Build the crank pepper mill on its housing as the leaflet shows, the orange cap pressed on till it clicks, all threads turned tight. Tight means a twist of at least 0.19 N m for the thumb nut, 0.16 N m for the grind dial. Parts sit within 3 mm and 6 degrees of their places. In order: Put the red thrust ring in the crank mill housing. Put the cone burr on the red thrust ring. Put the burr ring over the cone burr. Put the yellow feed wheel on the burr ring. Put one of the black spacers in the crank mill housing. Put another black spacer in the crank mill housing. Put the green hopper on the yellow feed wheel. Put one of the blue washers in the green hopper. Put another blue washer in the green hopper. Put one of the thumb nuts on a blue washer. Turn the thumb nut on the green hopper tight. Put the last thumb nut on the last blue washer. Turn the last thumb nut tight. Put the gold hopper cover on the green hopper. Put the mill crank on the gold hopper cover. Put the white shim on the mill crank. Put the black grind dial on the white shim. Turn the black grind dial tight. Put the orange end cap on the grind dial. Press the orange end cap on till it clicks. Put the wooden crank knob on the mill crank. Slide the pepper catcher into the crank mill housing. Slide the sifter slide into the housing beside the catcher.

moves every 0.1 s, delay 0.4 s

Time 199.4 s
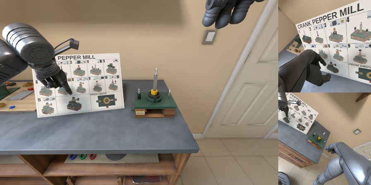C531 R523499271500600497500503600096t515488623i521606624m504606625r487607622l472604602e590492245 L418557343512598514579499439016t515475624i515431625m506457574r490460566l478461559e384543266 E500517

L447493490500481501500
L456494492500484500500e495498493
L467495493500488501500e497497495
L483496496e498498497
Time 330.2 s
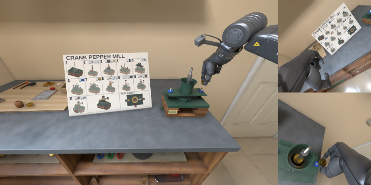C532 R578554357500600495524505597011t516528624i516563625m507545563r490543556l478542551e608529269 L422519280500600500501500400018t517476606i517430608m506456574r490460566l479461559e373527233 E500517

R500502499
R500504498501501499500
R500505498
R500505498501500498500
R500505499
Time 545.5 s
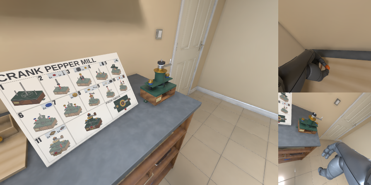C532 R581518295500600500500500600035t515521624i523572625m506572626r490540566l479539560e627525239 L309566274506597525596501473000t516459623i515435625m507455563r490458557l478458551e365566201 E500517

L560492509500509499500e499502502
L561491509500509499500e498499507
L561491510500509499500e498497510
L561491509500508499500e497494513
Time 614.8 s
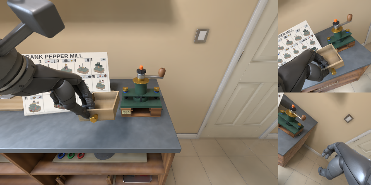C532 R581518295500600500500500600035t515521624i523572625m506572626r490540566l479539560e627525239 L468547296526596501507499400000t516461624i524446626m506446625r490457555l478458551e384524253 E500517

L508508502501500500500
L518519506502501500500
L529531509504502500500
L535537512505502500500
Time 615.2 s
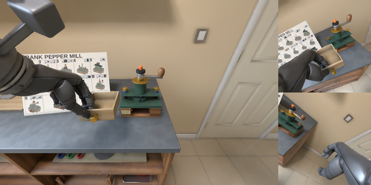C532 R581518295500600500500500600035t515521624i523572625m506572626r490540566l479539560e626525239 L468547296526596501507499400000t516461624i524446626m506446625r490457555l478458551e383524253 E500517

L538541512505502501500
L539541513505502501500e533499533
L538540513505502500500e534502532
L536539511505502500500e534505531
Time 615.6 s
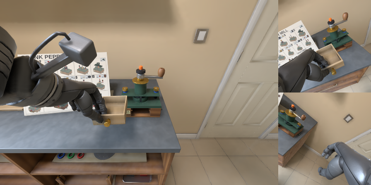C532 R581518295500600500500500600035t515521624i523572625m506572626r490540566l479539560e626525239 L476556299526596504506502400000t516461624i524446626m506446625r490457555l478458551e387524258 E500517

L526534508504501499500
L514527504503501499500
L505516501
hold
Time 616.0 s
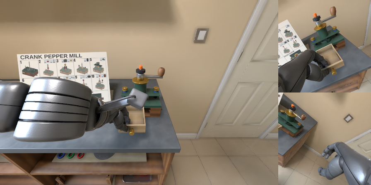C532 R581518294500600500500500600035t515521624i523572625m506572626r490540566l479539560e626525239 L491572305525596509503508400000t516461624i524446626m506446625r490457555l478458551e399523271 E500517

hold
hold
hold
hold
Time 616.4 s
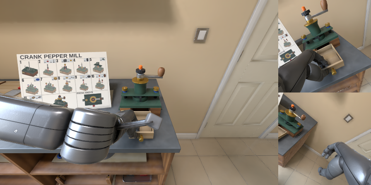C532 R581518294500600500500500600035t515521624i523572625m506572626r490540566l479539560e626525238 L497582307526596511501511401000t516461624i524446626m506446625r490457555l478458551e407527278 E500517

hold
L498498500
hold
L498498500t505465482
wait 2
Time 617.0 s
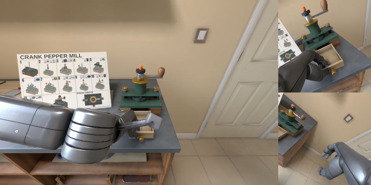C532 R581518294500600500500500600035t515521624i523572625m506572626r490540566l479539560e626525238 L497582307526596511502511401000t516461624i524446626m506446625r490457555l478458551e406527278 E500517

hold
L501503497503496500500
L504507496505493500500
L505508498505494500500
L503506501503496500500
hold
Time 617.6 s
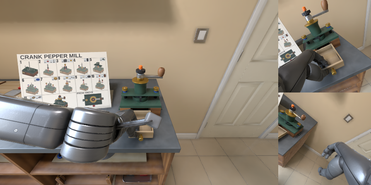C532 R581518294500600500500500600035t515521624i523572625m506572626r490540566l479539560e626525238 L497582307526596512502512401000t516461624i524446626m506446625r490457555l478458551e407527278 E500517

L499500500
hold
hold
hold
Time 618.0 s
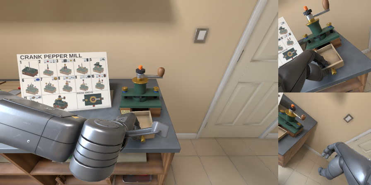C532 R581518294500600500500500600035t515521624i523572625m506572626r490540566l479539560e626525238 L498585307524595519509517402000t516461624i524446626m506446625r490457555l478458551e412528281 E500517

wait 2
L499499499
L499500500500499500500
L499500501
L500500501
L499501501
L499501501
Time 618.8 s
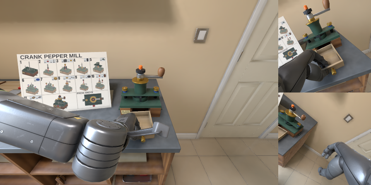C532 R581518294500600500500500600035t515521624i523572625m506572626r490540566l479539560e626525238 L499585307524595519510517402000t516461624i524446626m506446625r490457555l478458551e412528281 E500517

L499501501
L499501501
L499502501
L500502501
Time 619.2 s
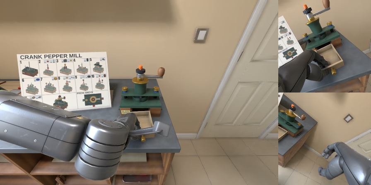C532 R581518294500600500500500600035t515521624i523572625m506572626r490540566l479539560e626525238 L499585308524595519510517402000t516461624i524446626m506446625r490457555l478458551e412528282 E500517

L501501502
L501500502
L501499502
L501499502e504498500
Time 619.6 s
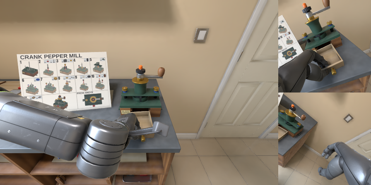C532 R581518294500600500500500600035t515521624i523572625m506572626r490540566l479539560e626525238 L499586309524595519510517402000t516461624i524446626m506446625r490457555l478458551e412529282 E500517

L500499503e502496499
L499499503e500498499
L497498503500501500500t504466482
L496498503499503500500
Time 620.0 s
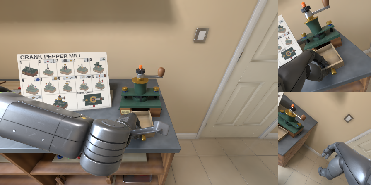C532 R581518294500600500500500600035t515521624i523572625m506572626r490540566l479539560e626525238 L499587310524595519510517402000t516461624i524446626m506446625r490457555l478458551e413529283 E500517

L499499499500500500500
R498499499 L501500497
hold
hold
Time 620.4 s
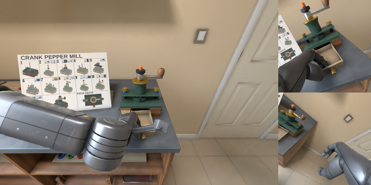C532 R581518295500600500500500600035t515521624i523572625m506572626r490540566l479539560e626525239 L499587312524595518509516402000t516461624i524446626m506446625r490457555l478458551e412529282 E500517

hold
hold
L498497495501500500500
L498496491
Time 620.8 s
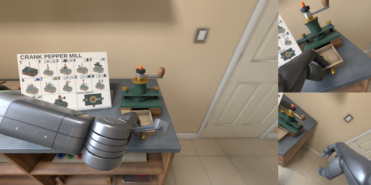C532 R581518294500600500500500600035t515521624i523572625m506572626r490540566l479539560e626525238 L500587311524595519510517402000t516461624i524446626m506446625r490457555l478458551e413529282 E500517

L497493489
L496492490
hold
hold
L499499499
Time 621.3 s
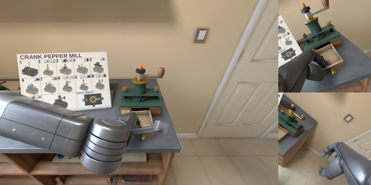C532 R581518295500600500500500600035t515521624i523572625m506572626r490540566l479539560e626525238 L499586309524595519510517402000t516461624i524446626m506446625r490457555l478458551e413528282 E500517

hold
hold
hold
hold
hold
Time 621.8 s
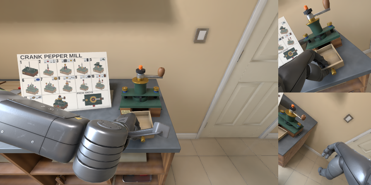C532 R581518295500600500500500600035t515521624i523572625m506572626r490540566l479539560e626525238 L498585307524595519510517402000t516461624i524446626m506446625r490457555l478458551e412527281 E500517

L500498499
hold
hold
L499499499
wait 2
L499500499500500499500
L499500500
L499501501
L499500502
L499501501
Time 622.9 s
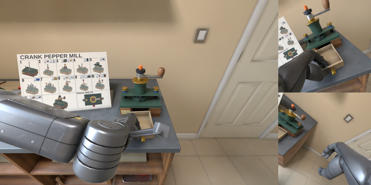C532 R581518295500600500500500600035t515521624i523572625m506572626r490540566l479539560e626525238 L499585307524595519510517402000t516461624i524446626m506446625r490457555l478458551e412527281 E500517

L499501501
hold
L499501501
L500502501
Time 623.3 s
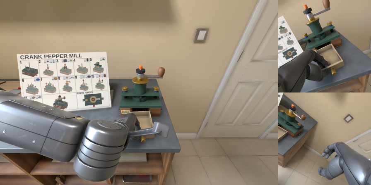C532 R581518295500600500500500600035t515521624i523572625m506572626r490540566l479539560e626525238 L499585308525595519510517402000t516461624i524446626m506446625r490457555l478458551e412528281 E500517

L500502502
L501501502
L501500502
L501499502
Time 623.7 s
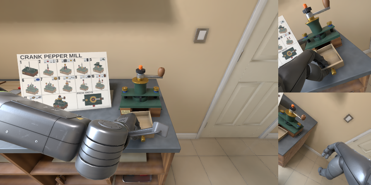C532 R581518295500600500500500600035t515521624i523572625m506572626r490540566l479539560e626525238 L499586309525595519510517402000t516461624i524446626m506446625r490457555l478458551e412528282 E500517

L501499502
L500499503
L498498503
L496497504499502499500
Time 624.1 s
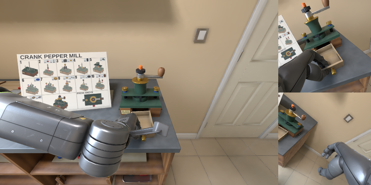C532 R581518295500600500500500600035t515521624i523572625m506572626r490540566l479539560e626525238 L499587310525595519510517402000t516461624i524446626m506446625r490457555l478458551e413529282 E500517

L495496504498503499500
hold
L498497501
hold
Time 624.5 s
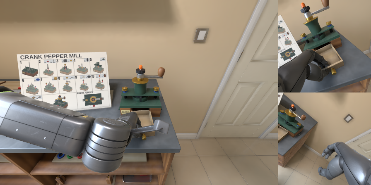C532 R581518295500600500500500600035t515521624i523572625m506572626r490540566l479539560e626525238 L500587311524595519510517402000t516461624i524446626m506446625r490457555l478458551e413529283 E500517

hold
hold
hold
hold
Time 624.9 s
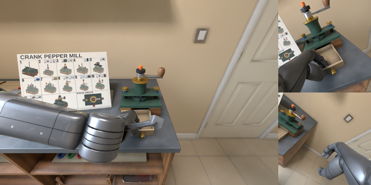C532 R581518294500600500500500600035t515521624i523572625m506572626r490540566l479539560e626525238 L499586312526595516508515401000t516461624i524446626m506446625r490457555l478458551e410530281 E500517

L499500498e501497499
hold
hold
L499499499500500500500
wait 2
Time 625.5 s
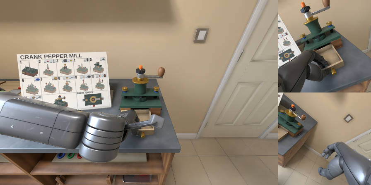C532 R581518294500600500500500600035t515521624i523572625m506572626r490540566l479539560e626525238 L499586312526595517508515401000t516461624i524446626m506446625r490457555l478458551e410530281 E500517

L497496505497502500500
L495494511495504500500
L494494519495505500500
L495496522
L497498521
L499498516
